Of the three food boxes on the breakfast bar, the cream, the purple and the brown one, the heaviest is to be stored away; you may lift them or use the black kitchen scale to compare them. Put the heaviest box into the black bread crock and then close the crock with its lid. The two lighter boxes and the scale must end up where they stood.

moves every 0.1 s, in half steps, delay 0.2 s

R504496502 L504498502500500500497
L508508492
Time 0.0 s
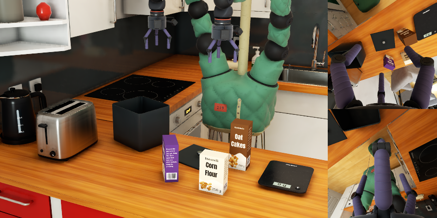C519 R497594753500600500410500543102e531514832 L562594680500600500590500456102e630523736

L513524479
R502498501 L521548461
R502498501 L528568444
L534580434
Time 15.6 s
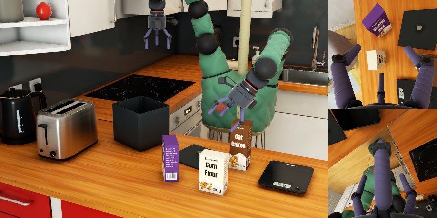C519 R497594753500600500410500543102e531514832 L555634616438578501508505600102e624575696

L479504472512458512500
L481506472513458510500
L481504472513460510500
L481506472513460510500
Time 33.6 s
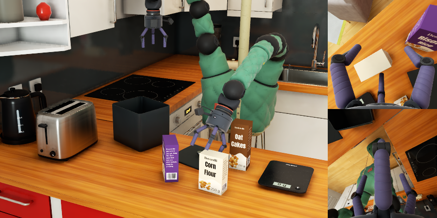C519 R492594763500600500410500543102e534514839 L541655602456579458424492565102e612580699

R450496596 L430474572485538479500
R459496580 L414474555485538479500
R470498561 L404478546486538477500
R485498535 L402486541488538477500
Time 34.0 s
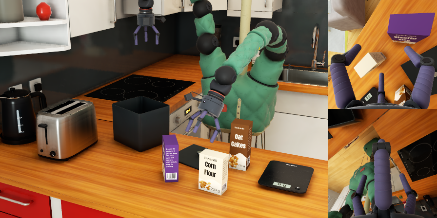C519 R481594783501600499410501543102e541513845 L531647616457582461443509582102e608568705

R496496516 L404494542487538479500
L420506540488532482500
R504496502 L439514537488526486500
L468514525493516491500
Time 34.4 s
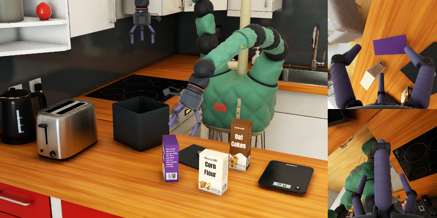C519 R478594789500600500410500543102e543513845 L513645624460585464466522591102e595575709

L488506512497508497500
hold
hold
hold
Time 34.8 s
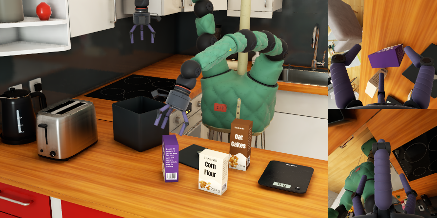C519 R478594789500600500410500543102e543513845 L507648628462585465476528593102e591578710

hold
hold
R504496502 L506496502
R506494502 L506496501
hold
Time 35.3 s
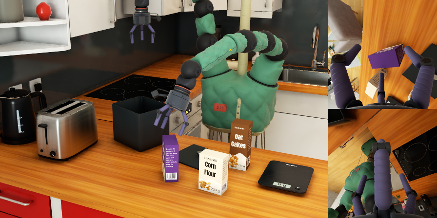C519 R478594789500600500410500543102e543513845 L507647627461585465476527593102e591578710

hold
L506496502
hold
hold
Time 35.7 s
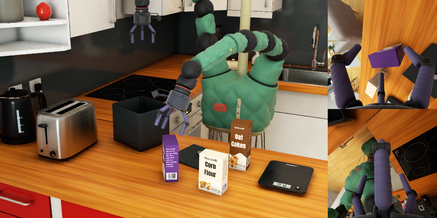C519 R478594789500600500410500543102e543513846 L507647627461585465476527593102e591578710

L503518503
L503544503
L505576504
L504590502
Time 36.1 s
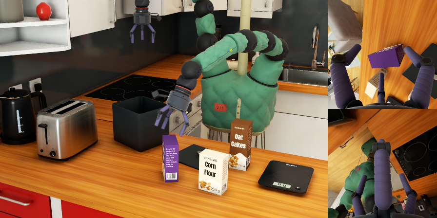C519 R478593789500600500410500543102e543513845 L507651628461585465476527593102e591580710

L506584502498500499500
L506564502498500499486
L514528504500500496500
L525502506499500491500
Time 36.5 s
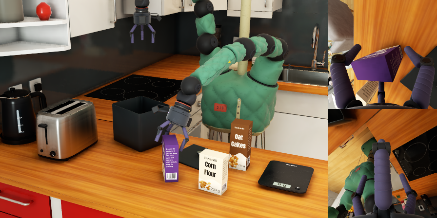C519 R478594789500600500410500543102e543513845 L507666627462585465476528593102e590588709

L533484505501500487500
L536480507502500486500
L534480506502500486500
L535486509503500484500
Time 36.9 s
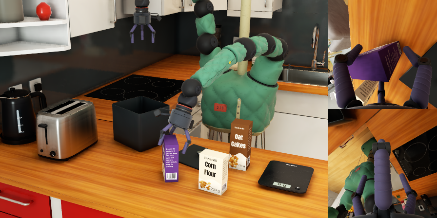C519 R478593789500600500410500543102e543513846 L511666628466587465478529593093e591586709

L534482506503500484500
L531482504502500486500
L523484503
hold
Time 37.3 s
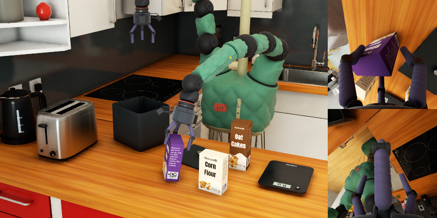C519 R478594789500600500410500543102e543513845 L517663629476591466481530593088e592582709

hold
L504496502500500500465
hold
hold
hold
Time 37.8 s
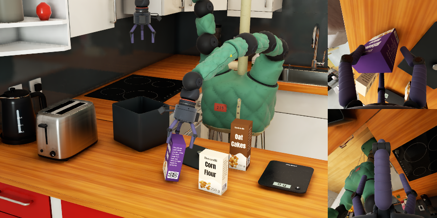C519 R478594789500600500410500543102e543513845 L518662629477591466481530594088e592582709

hold
hold
L504494502
L504476502
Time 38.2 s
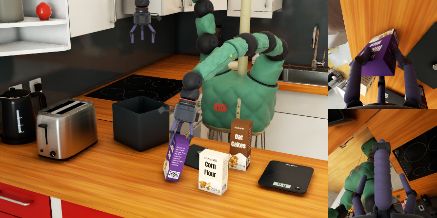C519 R478594789500600500410500543102e543513845 L518662629477591466481530594059e592582709

L504456502500500500490
L502438501
L502434501
L505454504
hold
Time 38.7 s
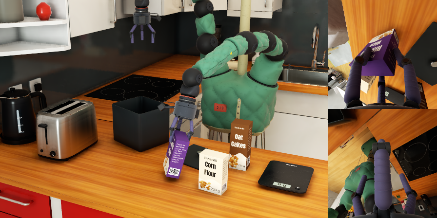C519 R478594789500600500410500543102e543513846 L518656629478592467481529594059e592578710

hold
hold
hold
hold
